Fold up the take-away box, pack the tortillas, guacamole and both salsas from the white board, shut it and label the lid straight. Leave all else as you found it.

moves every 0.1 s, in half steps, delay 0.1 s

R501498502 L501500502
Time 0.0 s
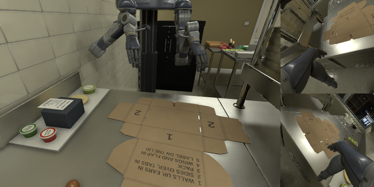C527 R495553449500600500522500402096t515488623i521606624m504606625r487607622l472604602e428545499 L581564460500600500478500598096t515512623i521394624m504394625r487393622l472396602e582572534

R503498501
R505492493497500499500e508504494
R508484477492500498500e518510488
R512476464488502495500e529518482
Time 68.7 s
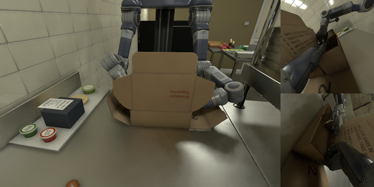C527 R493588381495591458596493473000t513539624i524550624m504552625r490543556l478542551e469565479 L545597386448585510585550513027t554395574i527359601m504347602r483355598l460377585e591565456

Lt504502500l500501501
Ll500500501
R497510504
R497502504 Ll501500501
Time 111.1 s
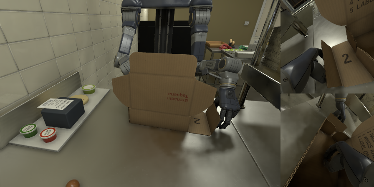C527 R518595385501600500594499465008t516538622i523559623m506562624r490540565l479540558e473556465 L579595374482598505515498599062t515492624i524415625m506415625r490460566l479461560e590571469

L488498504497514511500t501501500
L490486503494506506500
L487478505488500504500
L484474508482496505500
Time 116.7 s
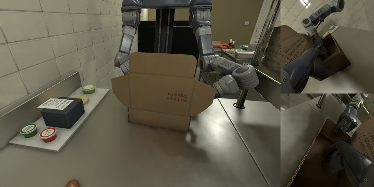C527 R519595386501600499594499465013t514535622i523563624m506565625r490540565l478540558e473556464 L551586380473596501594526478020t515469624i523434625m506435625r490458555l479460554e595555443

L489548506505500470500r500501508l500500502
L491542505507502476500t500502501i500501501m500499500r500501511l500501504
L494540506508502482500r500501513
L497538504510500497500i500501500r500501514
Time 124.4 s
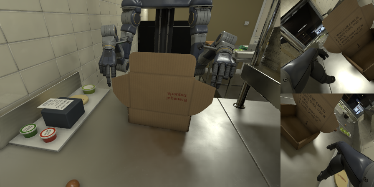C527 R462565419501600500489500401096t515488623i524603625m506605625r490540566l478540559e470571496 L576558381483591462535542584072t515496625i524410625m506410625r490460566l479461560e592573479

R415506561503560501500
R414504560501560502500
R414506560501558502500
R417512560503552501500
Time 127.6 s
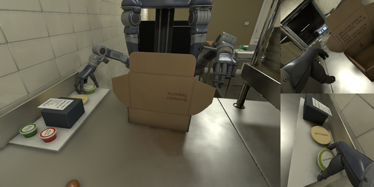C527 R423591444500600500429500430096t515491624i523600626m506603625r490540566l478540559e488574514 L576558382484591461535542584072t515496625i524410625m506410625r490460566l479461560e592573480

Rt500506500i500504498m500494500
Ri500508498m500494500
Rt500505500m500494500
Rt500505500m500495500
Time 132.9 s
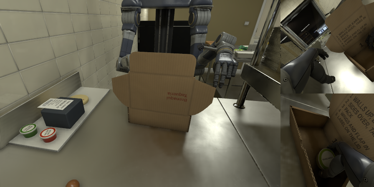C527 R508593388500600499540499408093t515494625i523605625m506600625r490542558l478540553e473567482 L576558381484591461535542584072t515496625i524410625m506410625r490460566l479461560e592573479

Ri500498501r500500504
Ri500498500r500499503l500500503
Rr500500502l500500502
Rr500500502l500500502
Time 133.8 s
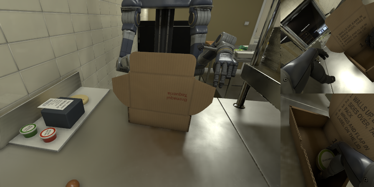C527 R508593388500600500540499408092t515492624i523598627m506601625r490541566l478539559e473567482 L576558381484591461535542584072t515496625i524410625m506410625r490460566l479461560e592573479

R499500503
hold
R499498503
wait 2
R499470503
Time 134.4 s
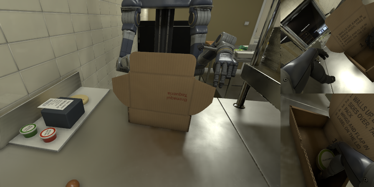C527 R508593389500600500540499408094t515492624i523601626m506601625r490540566l478539559e473567482 L576558381484591461535542584072t515496625i524410625m506410625r490460566l479461560e592573479

R499438503
R499414503
R497404504t500504500i500499500m500496500
R483406518t500511500i500491500m500489500
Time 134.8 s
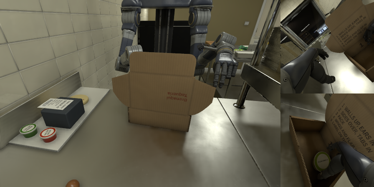C527 R508579389500600499540499408094t515493624i523601626m506601625r490540566l478539559e471563475 L576558381484591461535542584072t515496625i524410625m506410625r490460566l479461560e592573479

R466418534502502499500
R447446549502506499500t500504500i500492499m500495500
R435470557500506500500t500502500i500498499m500498500e478510530
R437484556501504502500t500503500i500502500
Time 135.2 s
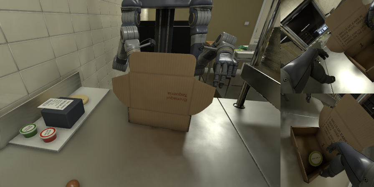C527 R499564396501600499537499407074t515502625i523591626m506591625r490540566l478539559e467563477 L576558381484591461535542584072t515496625i524410625m506410625r490460566l479461560e592573479

R449490545501504502500t500508500i500501500m500496500r500500498l501500499
R473494526t499500500i500499500m500499500r500500501l501500500
Rt500498500m500501500r500500501
Rm500502500r500500501
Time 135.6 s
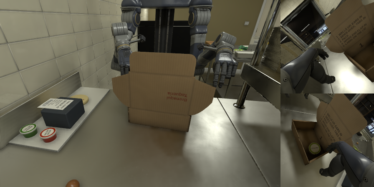C527 R490562404500600499535499406069t515506625i523591625m506589625r490540566l479539559e466565481 L576558382484591461535542584072t515496625i524410625m506410625r490460566l479461560e592573479

hold
hold
R499498503
B500498504
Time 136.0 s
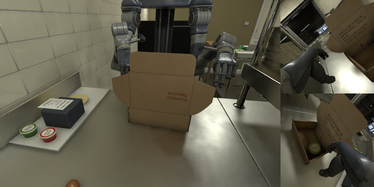C527 R490562404500600500535500406072t515504625i523591625m506590625r490540566l479539559e466565481 L576558381484591461535542584072t515496625i524410625m506410625r490460566l479461560e592573479

B499492514
B498483529
B497475544
B497469556
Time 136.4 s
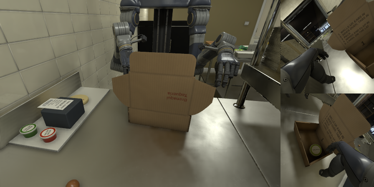C527 R495562401500600500545500411072t515504625i523591625m506590625r490540566l479539559e463565477 L583558388488591460526542587072t515496625i524410625m506410625r490460566l479461560e589573486

B496464563
B496461568
B496461569
B497463567
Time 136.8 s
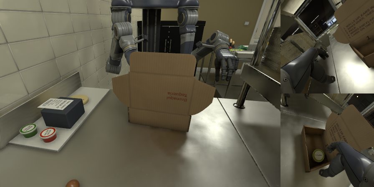C527 R503562399500600500560500420072t515504625i523591625m506590625r490540566l479539559e457564466 L592558402495591458510542590072t515496625i524410625m506410625r490460566l479461560e579573500

B497467560
B498472551
B498479538
B498487524
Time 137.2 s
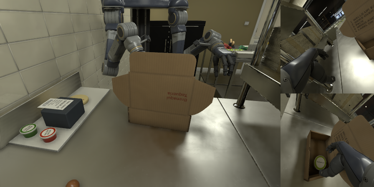C527 R510562397500600500572500431072t515504625i523591625m506590625r490540566l479539559e455564456 L598558414502591458495542591072t515496625i524410625m506410625r490460566l479461560e569573509

hold
R505498504500500500500
hold
hold
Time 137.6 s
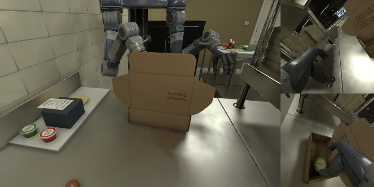C527 R512562397500600500573500432072t515504625i523591625m506590625r490540566l479539559e455564455 L599558416503591458494542591072t515496625i524410625m506410625r490460566l479461560e569573510

hold
hold
hold
hold
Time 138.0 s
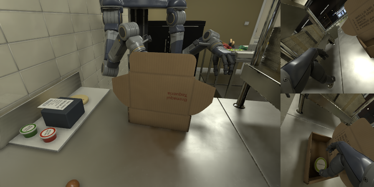C527 R511562397500600500573500432072t515504625i523591625m506590625r490540566l479539559e455564455 L599558416503591458494542591072t515496625i524410625m506410625r490460566l479461560e569573510

hold
R469502510500510500500
R433504515500520500500
R411504520500526500500
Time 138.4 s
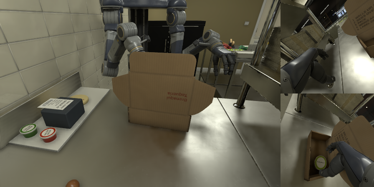C527 R505563399500600500568500427072t515504625i523591625m506590625r490540566l479539559e454567460 L599558416503591458494542591072t515496625i524410625m506410625r490460566l479461560e569573510

R399506522500528500500
R390508520500532500500
R389506514500538500500
R392506497501544502500
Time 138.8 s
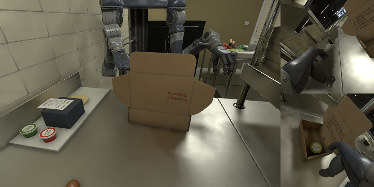C527 R481564402501600499547499412072t515504625i523591625m506590625r490540566l479539559e451571472 L599558416503591458494542591072t515496625i524410625m506410625r490460566l479461560e569573510

R394506480501550502500
R400504461501556502500
R407502445501560502500
R418500431500562500500
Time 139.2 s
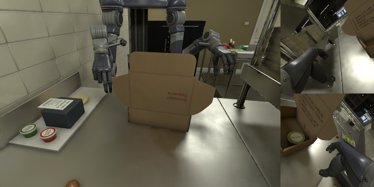C527 R459565394500600500507500400072t515504625i523591625m506590625r490540566l479539559e450571471 L599558416503591458494542591072t515496625i524410625m506410625r490460566l479461560e569573510

R427500423500562500500
R432498419499564503500
R432498416499564503500e484468436
R432498416498562501500e485460433
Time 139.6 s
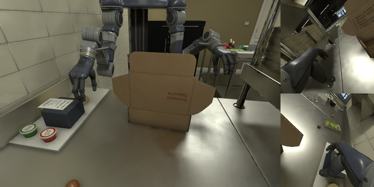C527 R443566376500600501460501408072t515504625i523591625m506590625r490540566l479539559e447565458 L599558416503591458494542591072t515496625i524410625m506410625r490460566l479461560e569573510

R431498417498562501500e490454430
R433502420498560501500
R434508424499552503500
R437514436499538503500
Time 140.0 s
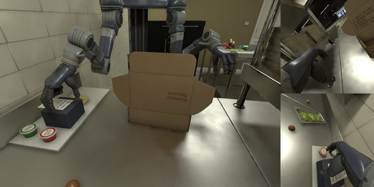C527 R428567358500600501425501434072t515504625i523591625m506590625r490540566l479539559e445554443 L599558416503591458494542591072t515496625i524410625m506410625r490460566l479461560e568573511

R443520453496524502500
R453522468496512502500
R466518479
R484510491
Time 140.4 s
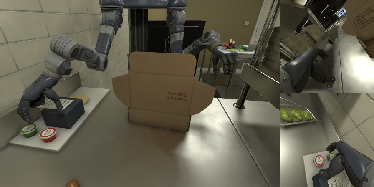C527 R417572349500600500417500444072t515504625i523591625m506590625r490540566l479539559e443549438 L598558416503591458494542591072t515496625i524410625m506410625r490460566l479461560e568573511

hold
hold
hold
hold
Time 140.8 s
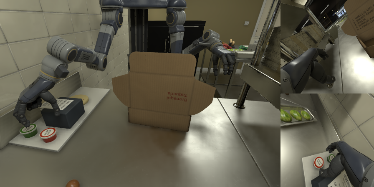C527 R417572349499600500418499443072t515504625i523591625m506590625r490540566l479539559e443549438 L599558416503591458494542591072t515496625i524410625m506410625r490460566l479461560e568573511

hold
R504496503
hold
hold
hold
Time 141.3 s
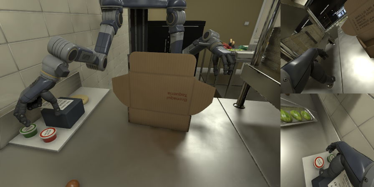C527 R417572349499600500418499443072t515504625i523591625m506590625r490540566l479539559e443549438 L599558416503591458494542591072t515496625i524410625m506410625r490460566l479461560e568573511

R497516504501500497500
R495536503
R495550503
R497556504
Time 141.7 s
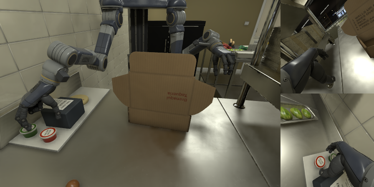C527 R416579349501600500418501443072t515504625i523591625m506590625r490540566l479539559e443550440 L598558416503591458494542591072t515496625i524410625m506410625r490460566l479461560e568573511

R500554504
R502546504
R501534502
R501526502
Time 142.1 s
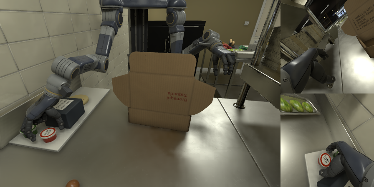C527 R416590349501600500418501443072t515504625i523591625m506590625r490540566l479539559e444553442 L599558416503591458494542591072t515496625i524410625m506410625r490460566l479461560e568573511

R502514504
hold
hold
Rt500503500i500496500m500496500
Rt500504500i500495500m500495500
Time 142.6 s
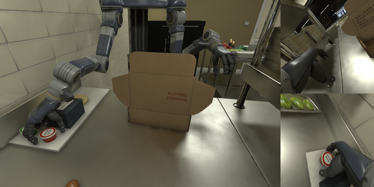C527 R416592349501600500418501443071t515504625i523590625m506590625r490540566l479539559e444553442 L599558416503591458494542591072t515496625i524410625m506410625r490460566l479461560e568573511

Rt500504500m500495500
Rt500504500i500495500m500495500
Rt500504500i500495500m500495500
Rt500504500i500495500m500495500
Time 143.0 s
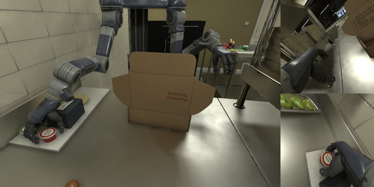C527 R416592349501600500418501443061t515508625i523584625m506584625r490540566l479539559e444553442 L598558416503591458494542591072t515496625i524410625m506410625r490460566l479461560e568573511

Rt500504500i501495500m500495500
Rt500504500i501495500m500495500
Rt500504500i500495500m500495500
Rt500504500i500495500m500495500
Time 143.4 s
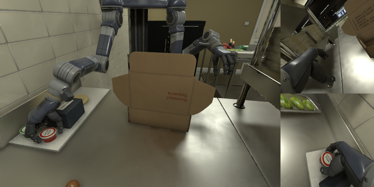C527 R416592349501600500418501443050t515513625i524578625m506578625r490540566l479539559e444553442 L599558416503591458494542591072t515496625i524410625m506410625r490460566l479461560e568573511

Rt500504500i500495500m500495500
Rt500504500i500495500m500495500
Rt500499500i500495500m500499500
Rt500504499i500499499m500498499
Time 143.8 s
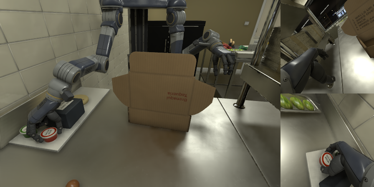C527 R416592349501600500418501443043t515515625i524573626m506573626r490540566l479539559e444553442 L599558416503591458494542591072t515496625i524410625m506410625r490460566l479461560e568573511

Rt500510498i499498499m500497498r500500497l500500498
Rt500511499m500497499
Ri499496500m500496499r500500497l500500497
Rm500495499r500500497
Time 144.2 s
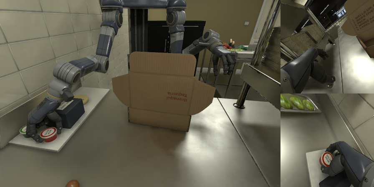C527 R416592349501600500418501443042t515517624i524574625m506574625r490540563l479540557e444553442 L598558416503591458494542591072t515496625i524410625m506410625r490460566l479461560e568573511

Ri500495499r500500497l501500498
Rr500500497l501501498
hold
R501494502t501508499r500500497l500500498
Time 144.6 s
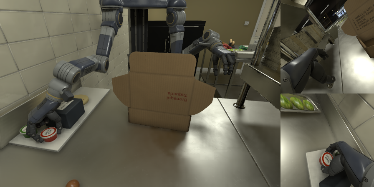C527 R416592349501600500418501443042t515517624i524573625m506573625r490540560l479540554e444553442 L598558416503591458494542591072t515496625i524410625m506410625r490460566l479461560e568573511

R501474502
R501450502r500501497l500500498
R499428503
R503412505
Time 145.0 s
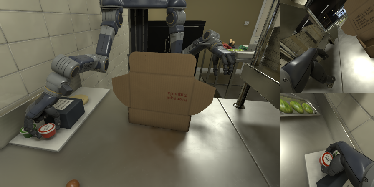C527 R416580349501600500418500443042t515517624i524573625m506573625r491541557l479540552e444551441 L598558416503591458494542591072t515496625i524410625m506410625r490460566l479461560e568573511

R516408514500498500500r499501499l500501499e492484486
R536418529500494500500
R558450549500492500500
R581484566500488500500r500502499l500501499
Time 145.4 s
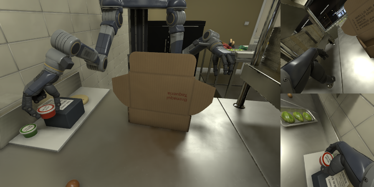C527 R423566355501600500420500440042t515517624i524573625m506573625r490541556l478541551e444552441 L598558416503591458494542591072t515496625i524410625m506410625r490460566l479461560e569573510

R589498573503486501500
R590500574502486499500
R591502572502486499500
R589502573502486499500
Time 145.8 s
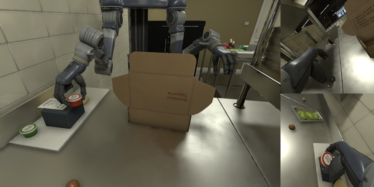C527 R443566371500600500427500432042t515517624i524573625m506573625r490543556l478542551e450561451 L599558416503591458494542591072t515496625i524410625m506410625r490460566l479461560e569573510

R589502573500486500500
R591502572500486500500
R595500567502486499500e517516527
R599500558502484499500
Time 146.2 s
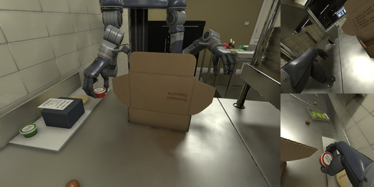C527 R465566388500600499435500424042t515517624i524573625m506573625r490543556l478542551e455567459 L599558416503591458494542591072t515496625i524410625m506410625r490460566l479461560e569573510

R604502542502482499500
R610502527502482499500
R611502509502482499500
R611500491500482500500
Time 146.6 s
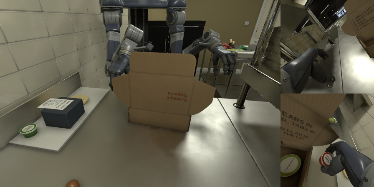C527 R486566392500600500445500416042t515517624i524573625m506573625r490543556l478542551e461566458 L599558416503591458494542591072t515496625i524410625m506410625r490460566l479461560e569573510

R609500478500480500500
R608500472500480500500
R606500468499482498500
R605500467499482498500
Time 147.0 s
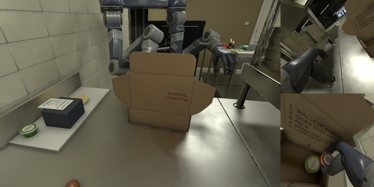C527 R510567387500600500457500410042t515517624i524573625m506573625r490543556l478542551e471560450 L599558416503591458494542591072t515496625i524410625m506410625r490460566l479461560e569573510

R605500467499480498500e545458460
R602502466499480498500
R596514467499482498500
R582534472499486498500
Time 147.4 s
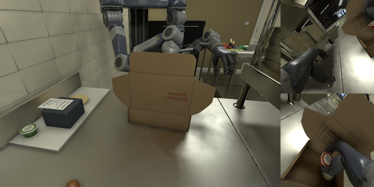C527 R533568379499600501471501404042t515517624i524573625m506573625r490543556l478542551e482551443 L599558416503591458494542591072t515496625i524410625m506410625r490460566l479461560e569573511

R548562483499492498500
R513584495
R496584502
R495570503
